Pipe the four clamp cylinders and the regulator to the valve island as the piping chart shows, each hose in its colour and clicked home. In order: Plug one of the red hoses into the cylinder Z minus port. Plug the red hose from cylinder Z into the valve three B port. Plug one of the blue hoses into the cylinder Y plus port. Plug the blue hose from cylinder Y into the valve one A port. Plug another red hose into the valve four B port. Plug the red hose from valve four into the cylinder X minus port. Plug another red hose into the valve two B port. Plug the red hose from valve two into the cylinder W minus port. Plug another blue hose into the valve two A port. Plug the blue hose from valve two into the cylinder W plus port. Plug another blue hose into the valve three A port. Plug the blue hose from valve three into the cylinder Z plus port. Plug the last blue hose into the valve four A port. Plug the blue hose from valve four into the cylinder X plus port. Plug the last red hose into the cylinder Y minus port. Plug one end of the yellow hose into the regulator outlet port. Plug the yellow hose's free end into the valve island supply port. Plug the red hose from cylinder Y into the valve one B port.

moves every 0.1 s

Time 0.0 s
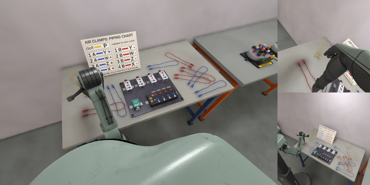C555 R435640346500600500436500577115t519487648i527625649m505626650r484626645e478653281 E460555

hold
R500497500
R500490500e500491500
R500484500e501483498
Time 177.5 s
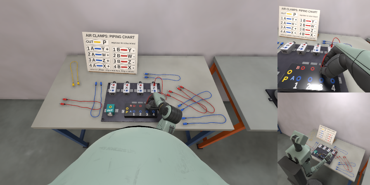C556 R518673346453587515527498596000t519542648i522568650m508553583r487548574e501662241 E500556

R500507500m501500496r500501497
R500509500
R500510500t505535485m500500496r500501497
R500511500
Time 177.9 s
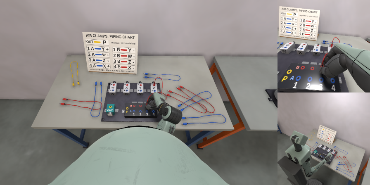C556 R518674347453587515527498596000t519543648i522568650m508553579r487550571e501662241 E500556

Rm500500497r500501497
hold
R500506500499500500500m500501498r500501498
hold
hold
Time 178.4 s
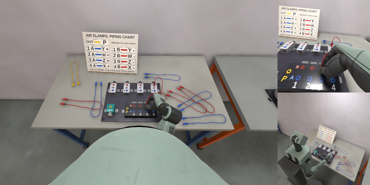C556 R518675346452587515527498596000t519543648i522568650m508554576r487551568e501662240 E500556

R499502500t504531487i506469485r500501500
R499499500t502516494i503485493m500499505r500499505
R499499501t501499499i500503499m500497508r500498510
R500499500t501492500i499509500m500499507r500499508
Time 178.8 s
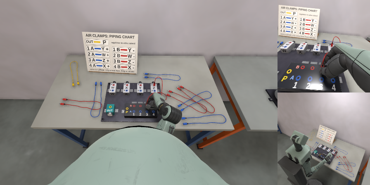C556 R517674346453587514527499596001t519541648i522570650m508552582r487549575e501662240 E500556

R501497500t501491500i498510500m500500504r500499507
R502494500t501492501i498509501m500500503
R505489499t500497500i499503500m500500503
R508484498t500500501
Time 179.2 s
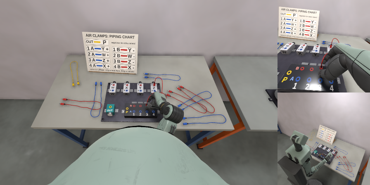C556 R519672346453587514527499596013t520533649i520580650m508552586r487549579e502662241 E500556

R510476497i500498500m500500503
R511469497t500501500
R511468497m500501502
R510471497
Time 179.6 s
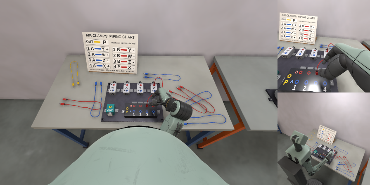C556 R524658344453587515527498596012t520534649i520578650m508552589r487549579e506662249 E500556

R508478498
R505486499
R502494500
R500498500
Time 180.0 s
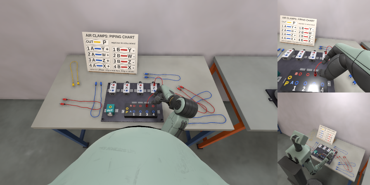C556 R526652344453587514527499596012t520534649i520578650m508553589r487549579e510662253 E500556

hold
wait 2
Rt500499500i500502500
Rt499489502i499514502
Rt499472503i498531502
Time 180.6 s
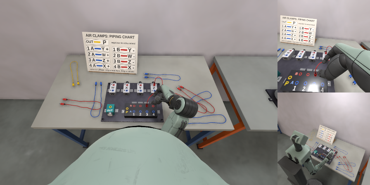C556 R526652344453587514527499596016t520532649i520581651m508553589r487549579e510662254 E500556

Rt500460500i499539499
Rt500464497i500533496
Rt501478496
hold
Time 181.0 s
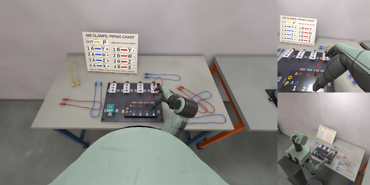C556 R526652344453587514527499596080t520489648i519624649m508553589r487549579e510662254 E500556

hold
hold
hold
R502500500500502500500t500503501i500497501
R503501500500505501500t500506501i500494502
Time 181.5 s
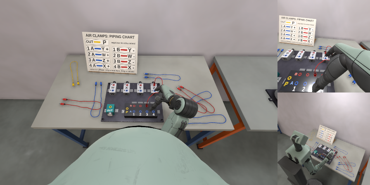C556 R526652344453587515529499596080t520489648i519623649m508553589r487549579e510662253 E500556

R505501499500509501500t500509501i500491501
R508501498500513501500t499511500i500489500
R510502498501517501500t499511500i500489500
R512503498501521501500t500511500i500490500
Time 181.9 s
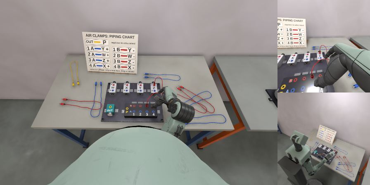C556 R530653344455586524546499589062t519501649i519611650m508553589r487549579e507662249 E500556

R512503497501523502500t500510500i500490500
R513503497502524502500t500509496i500489493
R515502498502524502500t501510489i501489487
R516499498503524502500t502510484i502490483
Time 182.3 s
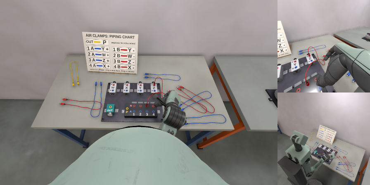C556 R537654343465583543577500563039t520516642i520594640m508553589r487549579e501662241 E500556

R517497498505524503500t501507487i502492487
R519496498505523503500t501506490i502491493
R520495498504523502500t501507495i502491498
R520495499502523501500t501510496i501494499
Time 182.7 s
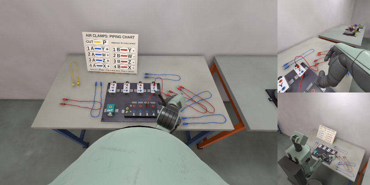C556 R547651343480579559595500532024t522524630i523583631m508553589r487549579e499662236 E500556

R519497500499522499500t500510499i500495500
R519499501496522499500i500496500
R518500502494523499500t500501500
R517501503491523500500t501500500
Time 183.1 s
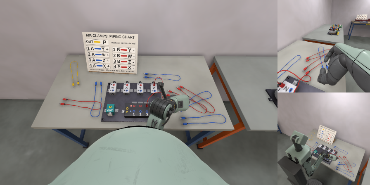C556 R555651343499581558600500502014t522533629i523579631m508553589r487549579e503662244 E500556

R517503503490522501500t500501500
R516505503491521501500t500500499i500498499
R514509503491518502500t500505498i501494498m500500498r500500498
R512512503491516503500t500501500i500499500m499500500r500500501
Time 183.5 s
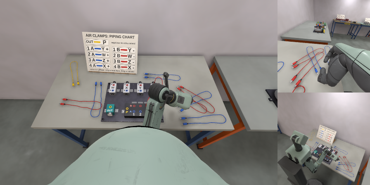C556 R563654344514589543595500468010t522534628i524575629m508553588r487549578e508661260 E500556

R510516502492513503500t500504499i500497499m500500499r500500499
R508520502493510502500t500500501i499503501m500500502r500500501
R506524502494507502500
R505526501494506503500
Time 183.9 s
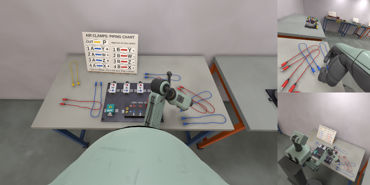C556 R567664344516593532589500454010t522535629i523577630m508553590r487549579e509659267 E500556

R505525501494506503500t500499500
R504523501495505503500i500501500
R504519501496504503500
R503515500497503502500
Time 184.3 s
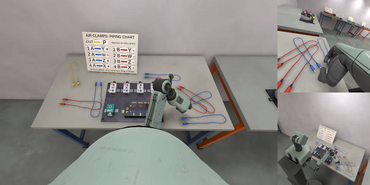C556 R569674344514596524585500447012t522535628i523578630m508553590r487549579e510659269 E500556

R502510500498502501500
R501506500499502501500
R500503501
R500501501
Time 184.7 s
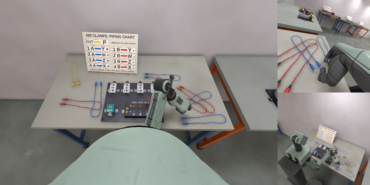C556 R569677344514597522584500445012t522535628i523578630m508553590r487549579e511659270 E500556

hold
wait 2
R497504500
R494508500
R491514501500499500500
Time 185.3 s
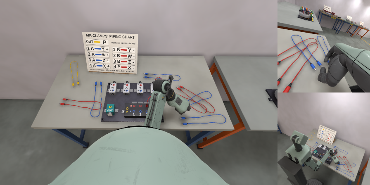C556 R568678344514597522584500446012t522535628i523578630m508553590r487549579e510659269 E500556

R489519501
R488522501
R490522501
R495518501500499500500
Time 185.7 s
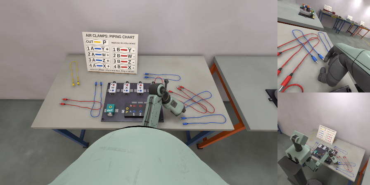C556 R563688345514597522584500446012t522535628i523578630m508553590r487549579e508660266 E500556

R500513502
R504507503500500500500
R506504504
R509502505
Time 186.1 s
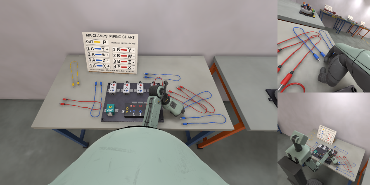C556 R564691346514597522585500447012t522535628i523578630m508553590r487549579e509660266 E500556

R511500506
R512500507
R512500508
R512500508
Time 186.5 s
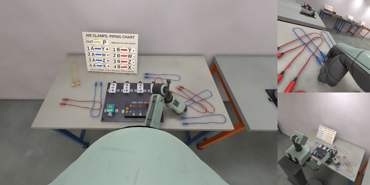C556 R569692349514597522585500447012t522535628i523578630m508553590r487549579e510659270 E500556

R512500507
R510501505
R507502504
R504502502
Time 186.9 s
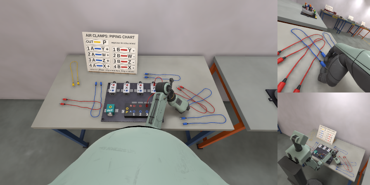C556 R574692352514597522585500447011t522535628i523578630m508553590r487549579e512658273 E500556

R502502501
hold
Ri500500501
hold
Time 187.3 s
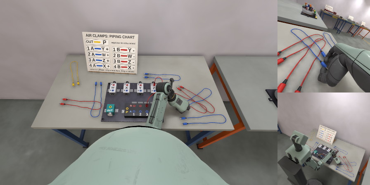C556 R574692352514597522585500447011t522535628i523578630m508553590r487549579e512658273 E500556

hold
R500501500
R500502500
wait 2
Rt500503500i500496500
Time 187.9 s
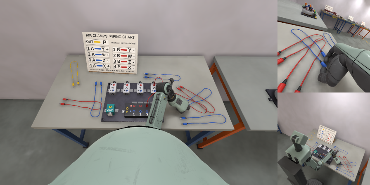C556 R574693352514597522585500447011t522535628i523578631m508553590r487549579e512658273 E500556

Rt500505500i500495500
Ri500495500
R500502501i501495500
Ri501495500
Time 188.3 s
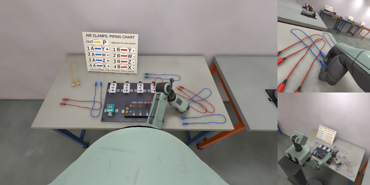C556 R574692352514597522584500447005t522539629i524573631m508553590r487549579e512658273 E500556

Rt500501500i501495500
Rt500498499i500499499m500500499
Rt501503498i501497498m500500497r500500498
Rt501507496i501494496m500499496r500500496
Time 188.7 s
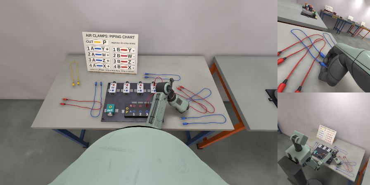C556 R574693352514597522585500447004t522539628i525570630m508553589r487549579e512658273 E500556

R500502500t501509496i501493496m500500496
Rt501509497i501492497m500500496r500500497
Rm500500496r500500497
R500499500m500500496r500500497
